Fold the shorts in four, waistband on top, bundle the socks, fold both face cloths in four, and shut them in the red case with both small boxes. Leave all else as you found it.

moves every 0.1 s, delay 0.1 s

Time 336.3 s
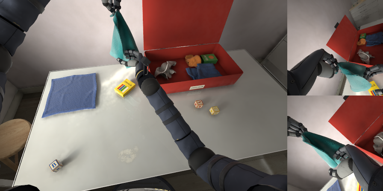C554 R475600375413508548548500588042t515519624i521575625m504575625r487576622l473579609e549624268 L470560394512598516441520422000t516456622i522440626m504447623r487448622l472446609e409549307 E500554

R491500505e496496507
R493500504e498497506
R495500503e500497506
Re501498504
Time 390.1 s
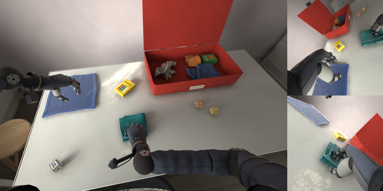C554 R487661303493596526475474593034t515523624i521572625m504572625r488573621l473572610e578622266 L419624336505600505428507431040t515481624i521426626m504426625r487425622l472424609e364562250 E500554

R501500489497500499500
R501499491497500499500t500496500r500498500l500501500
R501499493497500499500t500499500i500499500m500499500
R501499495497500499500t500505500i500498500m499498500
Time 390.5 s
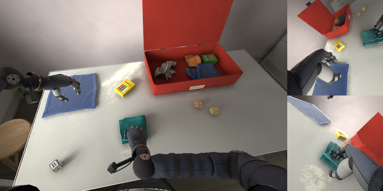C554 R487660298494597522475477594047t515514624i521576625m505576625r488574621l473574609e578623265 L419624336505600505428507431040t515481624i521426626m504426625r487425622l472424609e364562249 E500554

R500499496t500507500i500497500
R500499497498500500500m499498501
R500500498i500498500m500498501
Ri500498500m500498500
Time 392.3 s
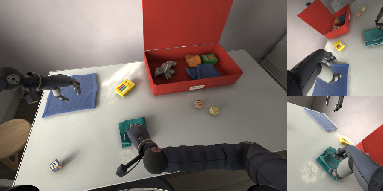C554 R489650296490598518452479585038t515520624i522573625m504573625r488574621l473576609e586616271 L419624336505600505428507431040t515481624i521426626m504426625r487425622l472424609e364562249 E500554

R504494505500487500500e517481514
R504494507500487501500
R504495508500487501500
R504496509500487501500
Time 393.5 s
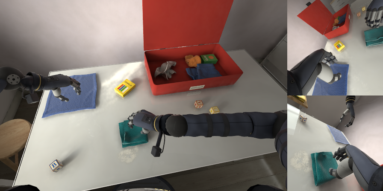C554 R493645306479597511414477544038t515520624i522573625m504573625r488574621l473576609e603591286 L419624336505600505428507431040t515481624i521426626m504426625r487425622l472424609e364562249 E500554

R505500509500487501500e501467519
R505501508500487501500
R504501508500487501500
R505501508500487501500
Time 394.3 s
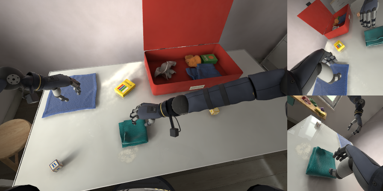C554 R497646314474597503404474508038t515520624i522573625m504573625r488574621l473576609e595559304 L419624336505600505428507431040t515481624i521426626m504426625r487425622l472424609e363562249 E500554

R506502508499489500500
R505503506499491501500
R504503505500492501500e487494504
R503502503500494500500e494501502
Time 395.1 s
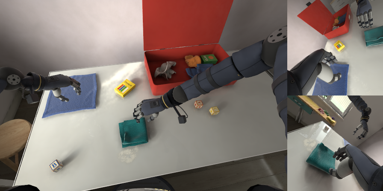C554 R500648318473596496405473486038t515520624i522573625m504573625r488574621l473576609e579545312 L419625336505600505428507431040t515481624i521426626m504426625r487425622l472424609e364562249 E500554

hold
R500500498t500501500i499499500m500499500r500499500l500499500e504505499
R500500497500500501500e510506497
R502501496499500503500e511509497
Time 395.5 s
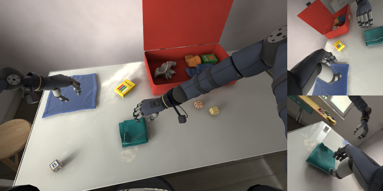C554 R500648318473596496405473486038t515520624i521573625m504573625r488574621l473576609e580545311 L419624336505600505428507431040t515481624i521426626m504426625r487425622l472424609e364562249 E500554

R503501495499500504500e513510496
R503503493500500505500e515514495
R503506492499500505500e516518494 Le500502499
R502507493499499506500e516520493
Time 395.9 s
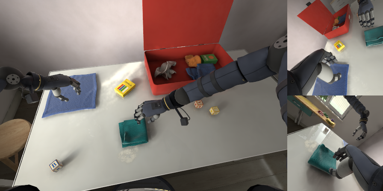C554 R501648316468595495406468486036t515521624i521572625m504573625r488573621l473575609e585549310 L419624336505600505428507431040t515481624i521426626m504426625r487425622l472424609e364562249 E500554

R502509493499499507500e513523493
R502511493499499507500e512526492
R502512495499500507500
R502513497499500505500
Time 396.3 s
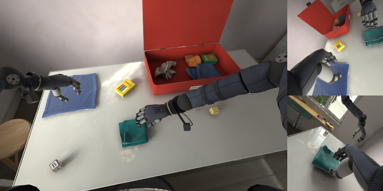C554 R501652313459591493410459485036t515521624i521572625m504572625r488573621l473575609e591559307 L419624336505600505428507431040t515481624i521426626m504426625r487425622l472424609e364562249 E500554

R501512498
R499511499e502514496
R499510499
R500508500
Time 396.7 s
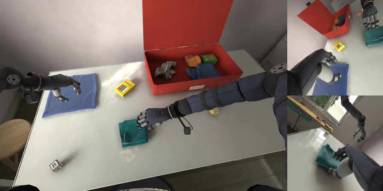C554 R501657312455589492412455486036t515521624i521572625m504572625r488573621l473575609e592566305 L419624336505600505428507431040t515481624i521426626m504426625r487425622l472424609e364562249 E500554

R500506500e502508497
Re501507498
R500502500
hold
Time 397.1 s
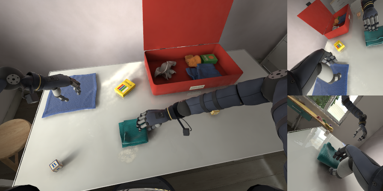C554 R501659312456589492412455486036t515522624i521572625m504572625r488573621l473575609e593570304 L419624336505600505428507431040t515481624i521426626m504426625r487425622l472424609e364562249 E500554

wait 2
R499501500t500501500i500499500r500498500l500498500
R499502500500500501500t500506499i500496499m500499500r500496500l500495500
R498502499t501512498i500493499m500497500r500496500
R498502499r500495500l500495500
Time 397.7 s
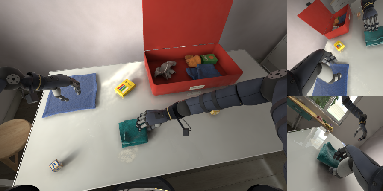C554 R501660312455589493412455486032t515524624i521571625m504572625r488571621l473573609e593570304 L419624336505600505428507431040t515481624i521426626m504426625r487425622l472424609e364562249 E500554

R497501500t501512497i500493499m500496499r500496500l500496500
R497501500t501511497i500493499m500495499r500495500l500496500
R498501499m500495499l500497500
R498501499t500506499i500495499m500496500r500497500l500497500
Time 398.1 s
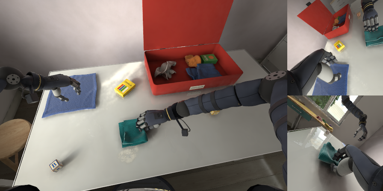C554 R500660312455589492412454486012t516538621i521562624m504568624r488565621l473567610e592571304 L419624336505600505428507431040t515481624i521426626m504426625r487425622l472424609e364562249 E500554

R498502499i500495499m500496500r500497500l500497500
R498502500t500505499i500494499r500497500l500497500
Rt500506498i500493498m500496499r500497500l500497500
Rt500507498r500497500l500497500
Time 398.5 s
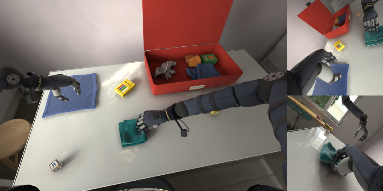C554 R499661311455589492412454486008t516540621i521561624m504564624r488562622l473564610e591572304 L419624336505600505428507431040t515481624i521426626m504426625r487425622l472424609e364562249 E500554

R500501500i500493498m500496499
Rr500498500
Rt500507498i500492498r500498500l500499500
hold
Rr500498500l500499500
Rt500508497m500497499l500499500
Ri499492497r500498499l500499500
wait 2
R500499500
R500497500r500499500
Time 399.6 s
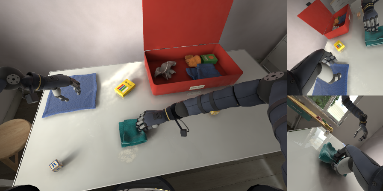C554 R499661311455589492412454486005t516541622i521560625m504561624r488557622l473559609e591572304 L419624336505600505428507431040t515481624i521426626m504426625r487425622l472424609e364562249 E500554

R500494500
R499491500i500492498m500497500
R498487500
R498485500i500492498l500499500
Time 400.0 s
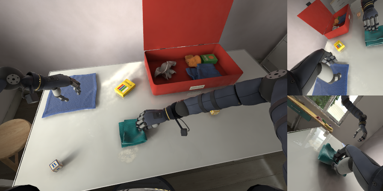C554 R499658311455589493412454486004t516541622i521560625m504560624r488557622l473559609e592570304 L419624336505600505428507431040t515481624i521426626m504426625r487425622l472424609e364562249 E500554

R497483499501501498500t501509497i499491497m500497499r500499500
R496481499501502496500l500498500
R495481498501502495500r500498500
R496484499500501496500
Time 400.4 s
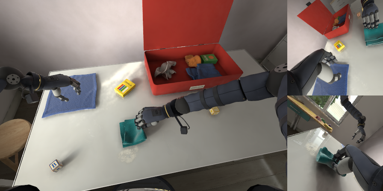C554 R497651311457590494411457487003t516541622i521559625m504559624r488556622l473558609e593564305 L419624336505600505428507431040t515481624i521426626m504426625r487425622l472424609e364562249 E500554

R496487499500501497500t501510497
R496489499500501498500
R497492499500501498500i500491497
R498495500i500490497m501497499l500499500
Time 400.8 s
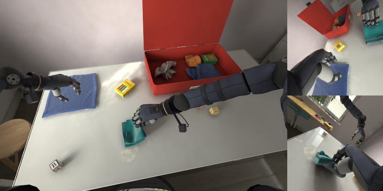C554 R496646311462592495408461488003t516541622i520559625m504559624r488555622l473557609e593557306 L419624336505600505428507431040t515481624i521426626m504426625r487425622l472424609e364562249 E500554

R499497499t501510496r500499500
hold
R500500500501500500500m500497499
hold
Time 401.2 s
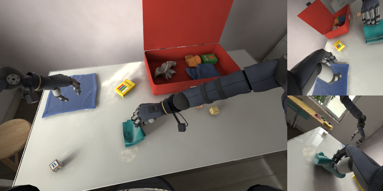C554 R495644310463593495408463489003t516541622i521559625m504558624r488554622l473556609e592556306 L419624336505600505428507431040t515481624i521426626m504426625r487425622l472424609e364562249 E500554

hold
Rt501511496m500497499
R500499500 Lt500495500i500505500m500504500r500504500l500504500
R499495500500500499500i499490497 L500497500t501496500i500503500m500501500r500505500
R498489499500501498500l500499500 L501495500t501488499i500506499m500502500
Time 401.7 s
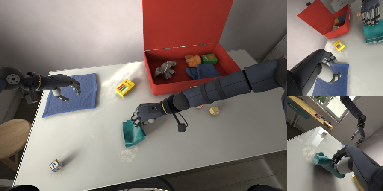C554 R495644311463593496408463489002t516541623i521559625m504558625r488554622l473556609e592556306 L419624336505600505428507431035t515479624i521428626m504428625r487427622l472426609e364562249 E500554

R496483498500502497500m500496499r500499500 L501492501t500498500i500502500
R496479499500502497500i500489497 L501489501t500492498i500506499m500503499
R495474499500502496500t501512496 L502486501t500503500i500499500m500502500
R496470499500503495500i500489496r500499500l500499500 L502485502
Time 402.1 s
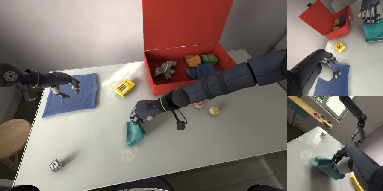C554 R494637310467594497406467491002t516541623i521558626m504557625r488553622l473555609e591549307 L419620337505600505428507431024t515471623i521434625m504430625r487430622l472428609e364562249 E500554

R497468500500506495500t501514495m500496498 L503484503
R499468501500509496500i499489496r500499500l500499500 L504484504501501501500t500502501
R504470504500512497500 L505485505502501502500
R508472508499514499500 L507486505502501502500
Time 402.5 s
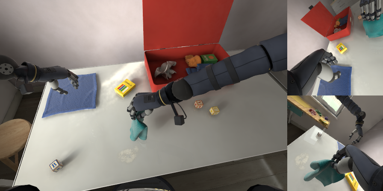C554 R493623311473596500404473501002t516541623i522558626m504557625r488552622l473554609e591536306 L421614338504600506427507432030t515475624i521431625m504430625r487430622l472428609e364561250 E500554

R512474513499515499500 L507487506501501502500
R515476516500515499500 L507487507502501502500
R517477518500515499500 L507488507502501502500
R519478519500515499500 L508489507502501502500
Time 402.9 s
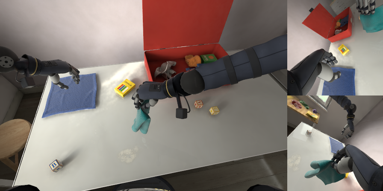C554 R498614316475597505405474519002t515541623i522557626m504557625r488552622l473554609e598528300 L423609341501600508426506433030t515475624i521431625m504430625r487430622l472428609e364561253 E500554

R520479521500515499500 L509489508502501503500
R521480521500515499500 L509490508e504500512
R521480520500514499500 L509490508501501502500e504499512
R521480519500513499500 L509490508502501502500e503499510
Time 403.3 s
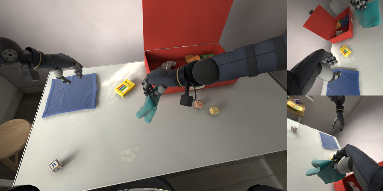C554 R507604325478597510413476542002t514541623i522557626m504557625r488552622l473554609e604522293 L427604344498599511425505434030t515475624i521431625m504430625r487430622l472428609e366562258 E500554

R522480518501512500500 L510491508502501502500
R523481518501512501500r500499500 L510490508501501502500
R525481519501512501500 L511490508501501501500
R527482520501512501500e514495482 L511491509502501501500
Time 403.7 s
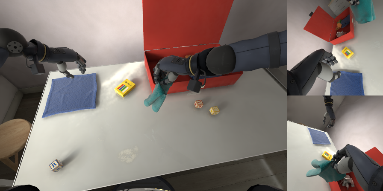C554 R517595334479597515422475557002t514541623i522557626m504557625r488552622l473554609e609516286 L431599348495599513424505436030t515475624i521431625m504430625r487430622l472428609e368562263 E500554

R528482521501511500500e517501482 L511491509502501502500
R530482521501511500500e517504482 L512491508501501502500
R531483521501511501500e517506482 L513491509501502501500
R533483521501512501500e517510483 L513492509501502501500
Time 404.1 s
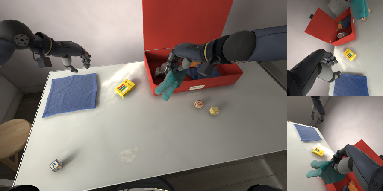C554 R529588343481596520433473569001t513541623i522557626m504557625r488551622l473554609e615515278 L436596352493599515423504437030t515475624i521431625m504430625r487430622l472428609e371563269 E500554

R534484522501512500500e519517484 L513492510502501502500
R534485522502511500500e519522486 L514493509502501502500
R532487520501510501500e516523489 L513494508
R529488518501509501500e513519490 L512494508501501501500
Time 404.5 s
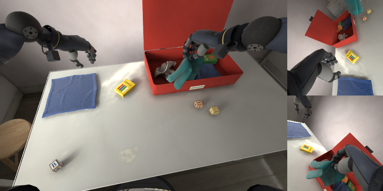C554 R544581352484596524445471579001t513541623i522557626m504558625r488551622l473554609e623522271 L441593356492598517421504439030t515475624i521431625m504430625r487430622l472428609e374563275 E500554

R525491515501508500500e509516493 L510496507501501501500
R521493513501506500500e507514495 L508497505501501501500
R515494510500505500500e505511497 L505497504
R511496507500504500500 L504498503
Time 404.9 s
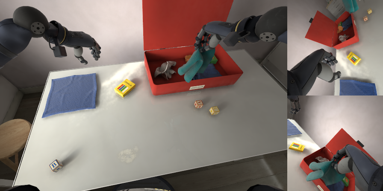C554 R554577358486595527454470584001t513541623i522557626m504558625r488551622l473554609e627529268 L445591359490598518420503440030t515475624i521431625m504430625r487430622l472428609e377563280 E500554

R506498503
hold
hold
hold
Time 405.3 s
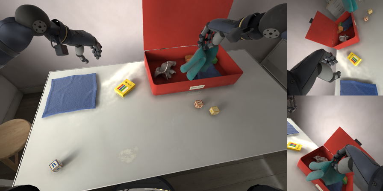C554 R556577360486595527456470585001t512541623i522556626m504558625r488551622l473554609e628530268 L446590359490598518420504440030t515475624i521431625m504430625r487430622l472428609e378563281 E500554

hold
R500502500 L500501500
R500507500e500508500 L500507500e500508500
R499514500e501517500 L500515500e500516500
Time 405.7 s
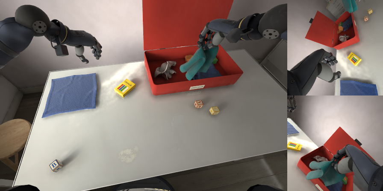C554 R556577360486595527456470585001t512541623i522556626m504558625r488551622l473554609e628530268 L446591359490598518420504440030t515475624i521431625m504430625r487430622l472428609e378563281 E500554

R500521500e501522500 L500522500e500521500
R500526500e501522500 L500525500e500522499
R500523500e500520500 L500523500e500521499
R500519500e500519500 L500519500e500519500
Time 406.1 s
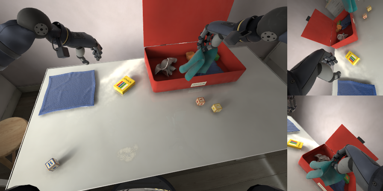C554 R556578360486595527456470585001t512541623i522556626m504558625r488551622l473554609e628532268 L446592359490598518420503440030t515475624i521431625m504430625r487430622l472428609e378564281 E500554

R500518499e500519499 L500519500e500519500
R500520499e500521499 L500520500e500520500
R500521500e500522500 L500521500e500522500
R500521500e500522500 L500521500e500522500
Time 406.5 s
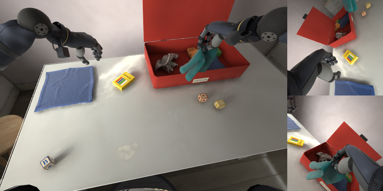C554 R556578359486595527456470585001t512541623i522556626m504558625r488551622l473554609e628530268 L446592359490598519420504440030t515475624i521431625m504430625r487430622l472428609e378562281 E500554

R500522500e500522500 L500522499e500522500
R500522500e500522500 L500521499e500522500
R500520500e500521500 L500520500e500521500
R500515500e500519499 L500515500e500519501
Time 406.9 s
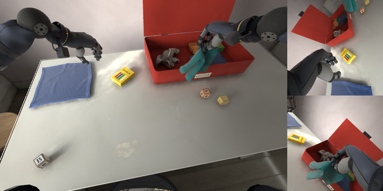C554 R556578360486595527456470585001t512541623i522556626m504558625r488551622l473554609e628530268 L446592359490598519420504440030t515475624i521431625m504430625r487430622l472428609e378563281 E500554

R500508500e500512499 L500508500e500512501
hold
hold
hold
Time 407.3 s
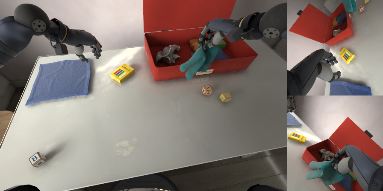C554 R556576360486595527456470585001t512541623i522556626m504558625r488551622l473554609e628531268 L446590359490598519420504440030t515475624i521431625m504430625r487430622l472428609e378563281 E500554

hold
hold
B500500497
B500500484
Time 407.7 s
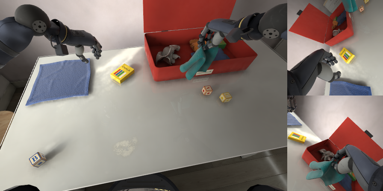C554 R556577360486595527456470585001t512541623i522556626m504558625r488551622l473554609e628531268 L446590359490598518420504440030t515475624i521431625m504430625r487430622l472428609e378563281 E500554

B500500466
R502500499 L503500500 B500500453
B500500454
B500500466
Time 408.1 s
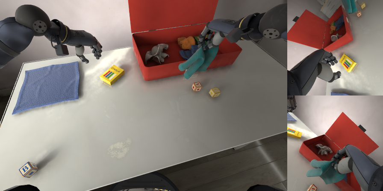C554 R556577359486595527456470585001t512541623i522556626m504558625r488551622l473554609e627531270 L446590359491598518420504440030t515475624i521431625m504430625r487430622l472428609e377563279 E500554

L498500500
R496499500 L496501500
R497500501
hold
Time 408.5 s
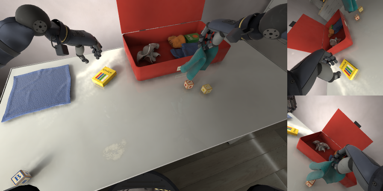C554 R556576359486595527456470585001t512541623i522556626m504558625r488551622l473554609e628531268 L446591359490598518420503440030t515475624i521431625m504430625r487430622l472428609e379563281 E500554

L501499499
hold
hold
hold
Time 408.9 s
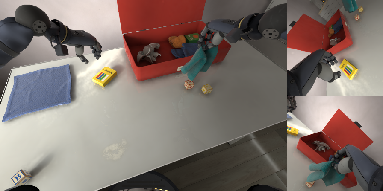C554 R556577360486595527456470585001t512541623i522556626m504558625r488551622l473554609e628531268 L446590359490598518420504440030t515475624i521431625m504430625r487430622l472428609e378563281 E500554

hold
hold
hold
hold
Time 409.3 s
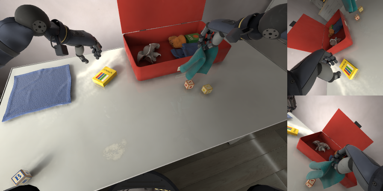C554 R556577360486595527456470585001t512541623i522556626m504558625r488551622l473554609e628531268 L446590359490598518420504440030t515475624i521431625m504430625r487430622l472428609e378563281 E500554

hold
hold
hold
hold
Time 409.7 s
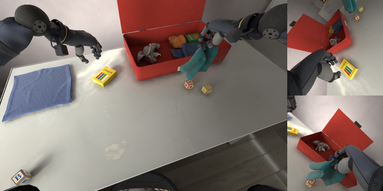C554 R556577360486595527456470585001t512541623i522556626m504558625r488551622l473554609e628531268 L446590359490598518420504440030t515475624i521431625m504430625r487430622l472428609e378563281 E500554

hold
hold
hold
hold
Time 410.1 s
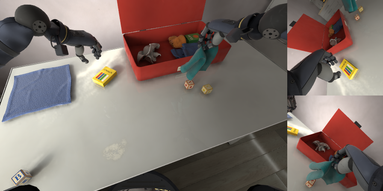C554 R556577360486595527456470585001t512541623i522556626m504558625r488551622l473554609e628531268 L446590359490598518420504440030t515475624i521431625m504430625r487430622l472428609e378563281 E500554

hold
hold
L501500500
L504500502
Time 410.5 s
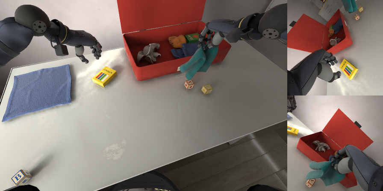C554 R556577360486595527456470585001t512541623i522556626m504558625r488551622l473554609e628531268 L446590359490598518420504440030t515475624i521431625m504430625r487430622l472428609e378563281 E500554

L509500504
L514500506500500501500
L519500508
L524499511501500501500
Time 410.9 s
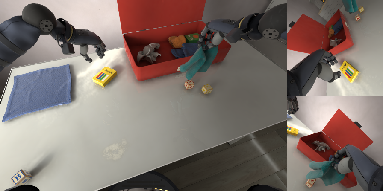C554 R556577360486595527456470585001t512541623i522556626m504558625r488551622l473554609e628531268 L450591361490598518420503440030t515475624i521431625m504430625r487430622l472428609e381563284 E500554

L528499514501500501500
L533500516501501502500
L536500518
L538500519501500502500
